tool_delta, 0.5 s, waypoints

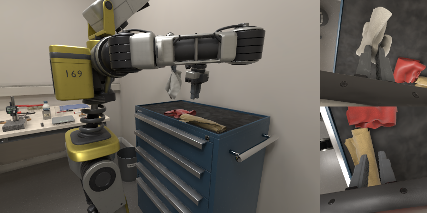R 168 97 731, -3 98 19, 80 -9 59, 18. L 97 -39 1094, 16 98 11, 60 0 -80, 10. Base. Camera 614, 0 20 98, 100 0 0

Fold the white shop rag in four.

R500500500 L529501536500519500497 B500500500
